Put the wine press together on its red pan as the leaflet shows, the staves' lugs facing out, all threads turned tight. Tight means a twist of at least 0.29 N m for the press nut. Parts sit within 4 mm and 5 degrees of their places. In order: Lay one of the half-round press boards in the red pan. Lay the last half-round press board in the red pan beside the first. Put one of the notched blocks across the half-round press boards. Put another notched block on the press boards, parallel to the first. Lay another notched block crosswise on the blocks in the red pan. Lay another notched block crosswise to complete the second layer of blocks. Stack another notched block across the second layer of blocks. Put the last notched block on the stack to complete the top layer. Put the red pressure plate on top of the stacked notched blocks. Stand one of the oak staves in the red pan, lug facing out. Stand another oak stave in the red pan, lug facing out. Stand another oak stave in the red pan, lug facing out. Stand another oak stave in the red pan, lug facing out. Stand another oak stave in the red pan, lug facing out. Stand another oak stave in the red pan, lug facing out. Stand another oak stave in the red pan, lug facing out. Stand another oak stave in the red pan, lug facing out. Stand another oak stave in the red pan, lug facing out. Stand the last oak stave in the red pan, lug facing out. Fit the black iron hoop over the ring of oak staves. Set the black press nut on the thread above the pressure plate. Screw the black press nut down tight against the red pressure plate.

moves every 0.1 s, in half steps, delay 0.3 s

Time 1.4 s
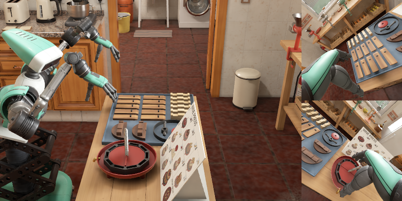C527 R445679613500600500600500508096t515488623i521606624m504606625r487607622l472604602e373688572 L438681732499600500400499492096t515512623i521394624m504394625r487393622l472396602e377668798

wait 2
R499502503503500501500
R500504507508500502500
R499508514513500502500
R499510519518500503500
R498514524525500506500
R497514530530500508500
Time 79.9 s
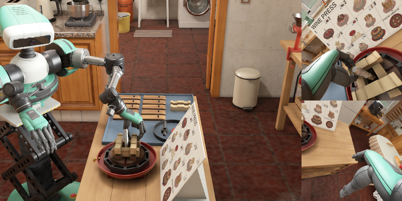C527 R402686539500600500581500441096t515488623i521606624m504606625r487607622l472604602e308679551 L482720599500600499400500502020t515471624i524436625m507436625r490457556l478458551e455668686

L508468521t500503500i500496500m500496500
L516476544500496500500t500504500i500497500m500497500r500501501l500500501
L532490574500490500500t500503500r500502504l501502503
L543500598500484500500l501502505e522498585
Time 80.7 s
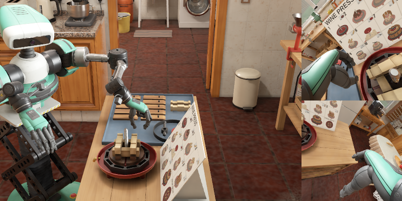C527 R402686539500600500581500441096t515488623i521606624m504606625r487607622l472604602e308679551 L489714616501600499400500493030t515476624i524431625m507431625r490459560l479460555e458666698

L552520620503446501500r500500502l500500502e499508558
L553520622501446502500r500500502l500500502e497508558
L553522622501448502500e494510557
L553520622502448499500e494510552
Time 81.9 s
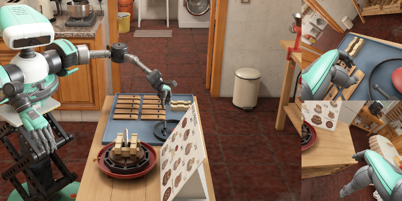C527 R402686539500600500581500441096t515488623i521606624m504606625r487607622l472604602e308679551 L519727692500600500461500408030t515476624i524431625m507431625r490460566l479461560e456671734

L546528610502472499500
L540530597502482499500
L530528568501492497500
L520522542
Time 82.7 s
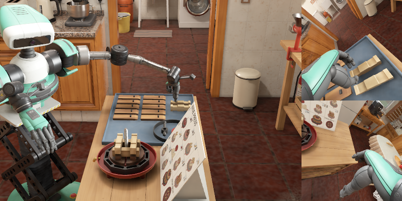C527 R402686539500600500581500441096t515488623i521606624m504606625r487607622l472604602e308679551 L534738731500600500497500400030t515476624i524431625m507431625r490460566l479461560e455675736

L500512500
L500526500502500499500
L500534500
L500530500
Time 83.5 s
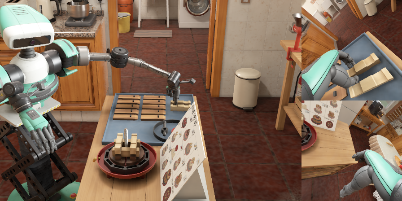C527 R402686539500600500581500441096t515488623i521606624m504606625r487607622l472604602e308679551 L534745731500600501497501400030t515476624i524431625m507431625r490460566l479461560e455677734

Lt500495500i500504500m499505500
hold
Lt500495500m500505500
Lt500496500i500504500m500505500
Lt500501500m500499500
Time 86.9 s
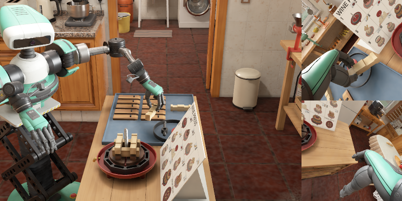C527 R402686539500600500581500441096t515488623i521606624m504606625r487607622l472604602e308679551 L503713652500600501411499546018t515470624i523436625m506437625r490457556l478459551e452667744

L462490407498574501500t501475491i499512496
L458490400498572501500
L454490393498566501500e514502401
L451494389498554501500t501476491i499511496m499512495e507502394
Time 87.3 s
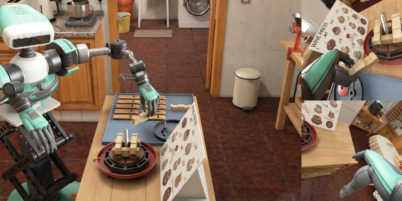C527 R402686539500600500581500441096t515488623i521606624m504606625r487607622l472604602e308679552 L495710634500600501447499585018t515470624i523436625m506437625r490457556l478459551e456667734

L458498400497538499500t501476492e501502402
L465502421497522499500t502477492
L477506449500510500500i498510497
L484508468
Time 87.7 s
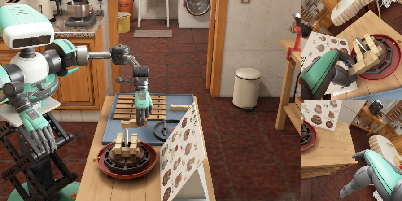C527 R402686539500600500581500441096t515488623i521606624m504606625r487607622l472604602e308679551 L487709612499600501491499600018t515470624i524436625m506437625r490457556l478459551e459667714

L492506482
hold
hold
hold
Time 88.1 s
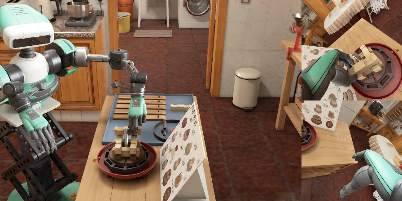C527 R402686539500600500581500441096t515488623i521606624m504606625r487607622l472604602e308679551 L481710599499600501502499600018t515470624i523436625m506437625r490457556l478459551e459668702

hold
hold
L498500501498502501500
L498500501498504501500
L498500501498506501500
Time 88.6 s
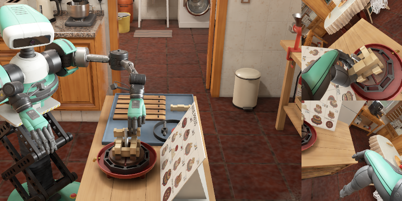C527 R402686539500600500581500441096t515488623i521606624m504606625r487607622l472604602e308679551 L481710598499600501501499600018t515470624i523436625m506437625r490457556l478459551e459668701

L500500500499506503500
L500506500
L497510499
L497512499
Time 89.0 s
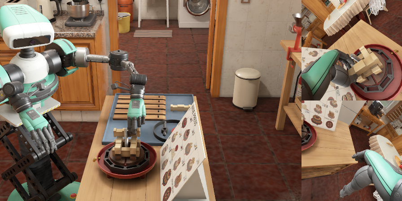C527 R402686539500600500581500441096t515488623i521606624m504606625r487607622l472604602e308679551 L481711598499600500504501600018t515470624i523436625m506437625r490457556l478459551e459669701

L500510500
L500510500
L498510501
L498512501
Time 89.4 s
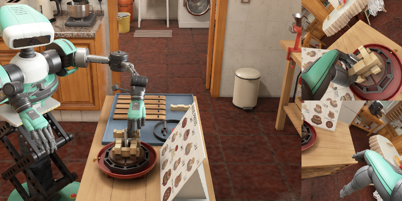C527 R402686539500600500581500441096t515488623i521606624m504606625r487607622l472604602e308679551 L481713598498600500505500600018t515470624i523436625m506437625r490457556l478459551e458670701

L500510500
Lt502476491i499511496
L500498500
hold
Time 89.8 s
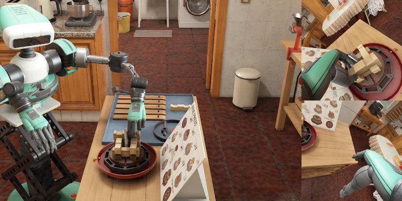C527 R402686539500600500581500441096t515488623i521606624m504606625r487607622l472604602e308679551 L481715598498600499505501600018t515470624i523436625m506437625r490457556l478459551e458671701

hold
hold
hold
hold
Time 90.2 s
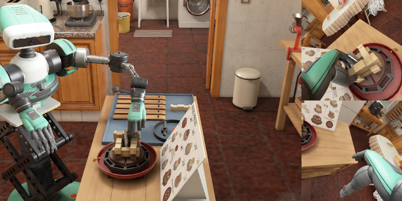C527 R402686538500600500581500441096t515488623i521606624m504606625r487607622l472604602e308679551 L481714598498600500505500600018t515470624i524437625m506437625r490457556l478459551e458671701

Lt501487497i499506499m500506498
L498498501t499500500i500501500m500501500
L498496501t500501500i500499500m500499500
L500494500t500501500i500498500m500498500
L500482500t500501500i500498500m500498500
L499468503t500502500i500497500m500497500
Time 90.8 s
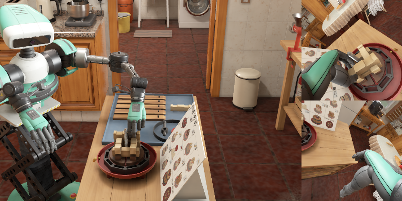C527 R402686539500600500581500441096t515488623i521606624m504606625r487607622l472604602e308679551 L481714598498600500505500600021t515472624i524436625m506436625r490457556l478459551e458671701

L505460516t500503500i500497500
L515462533m500497500r500502502l500501502
L529474562r500502506l500502505
L542490587500500500500r500501505l500501504
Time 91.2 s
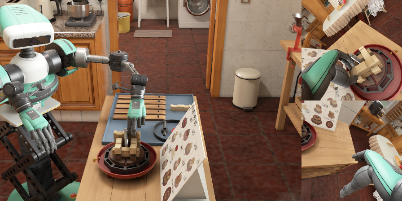C527 R402686539500600500581500441096t515488623i521606624m504606625r487607622l472604602e308679551 L481710598498600500505501600026t515474624i524433625m506433625r490457556l478459551e458670701

L550506605499500498500r500500503e504502586
L552514613500500496500r500500504l501500502
L553520615500500493500r500499503
L552524616501500490500r500500503l500500502
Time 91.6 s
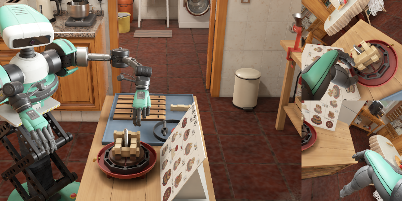C527 R402686538500600500581500441096t515488623i521606624m504606625r487607622l472604602e308679551 L487706612498600499505501600030t515476624i524431625m506431625r490459561l478460555e459669710

L552526616501498486500r500500502l500500502
L552528616501498486500e475502584
L552530613501498486500r500501501e473498576
L551530611501500486500l500500501
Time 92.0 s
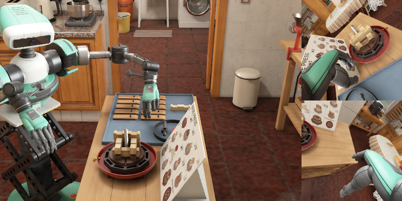C527 R402686539500600500581500441096t515488623i521606624m504606625r487607622l472604602e308679551 L497710636505600499505501600030t515476624i524431625m506431625r490459564l478460557e457671729

L550532612501500486500
L551532614499498487500
L552534613500498488500
L552536613501500490500
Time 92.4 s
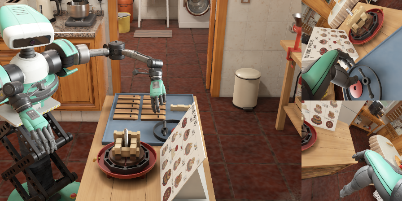C527 R402686539500600500581500441096t515488623i521606624m504606625r487607622l472604602e308679551 L508716660516599499504500600030t515476624i524431625m506431625r490460566l478460559e451671746

L551538611500500493500
L551540611
L553540610
L552540609
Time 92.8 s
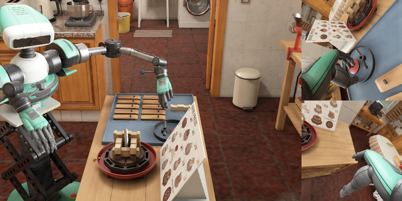C527 R402686539500600500581500441096t515488623i521606624m504606625r487607622l472604602e308679551 L518724684524597499504500600030t515476624i524431625m506431625r490460566l478460559e445672756

L547542600
L541540585502500499500e514508480
L528534560
L518524538
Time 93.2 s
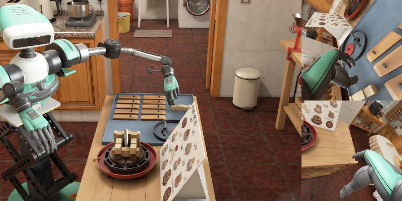C527 R402686539500600500581500441096t515488623i521606624m504606625r487607622l472604602e308679551 L528732707524597499503500600030t515476624i524431625m506431625r490460566l478460559e443673758

L507516519
hold
hold
hold
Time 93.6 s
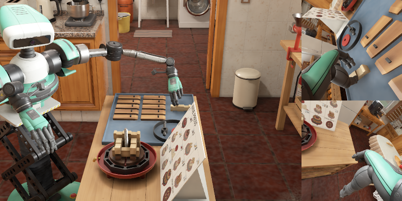C527 R402686539500600500581500441096t515488623i521606624m504606625r487607622l472604602e308679551 L533738718524597499504500600030t515476624i524431625m506431625r490460566l478460559e446675754

L501512497501498502500
L501526497
L501534497
L500532500
L500520500502500499500
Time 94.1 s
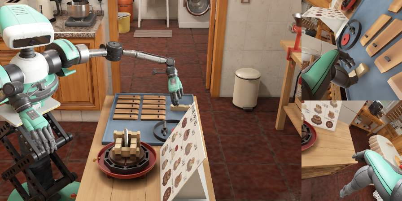C527 R402686539500600500581500441096t515488623i521606624m504606625r487607622l472604602e308679551 L534739719524597500503500600030t515476624i524431625m506431625r490460566l478460559e446676754

hold
hold
hold
Lt500497500i500502500m500503500
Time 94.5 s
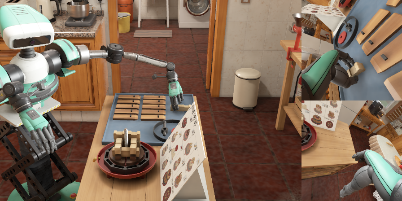C527 R402686539500600500581500441096t515488623i521606624m504606625r487607622l472604602e308679551 L534746718524597500503499600030t515476624i524431625m506431625r490460566l478460559e447678752

Lt500495500i500504500m500505500
Lt500495500i500504500m500505500
Lt500495500i500504500m501505500
Lt501500500i500504500m501500500
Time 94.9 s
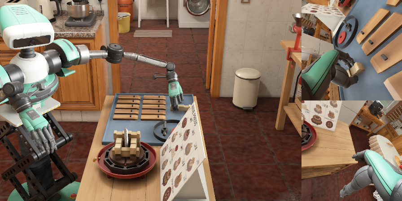C527 R402686539500600500581500441096t515488623i521606624m504606625r487607622l472604602e308679551 L534746718524597501503499600027t515474624i524432625m506432625r490460566l478460559e447678752

Lt501493498i500503499m500504498
Lt502480494i499507498m499509496r500499498l501500498
Lt503470488i498512495m499514493r500500497
L499496498i498513496m499514494l501500497
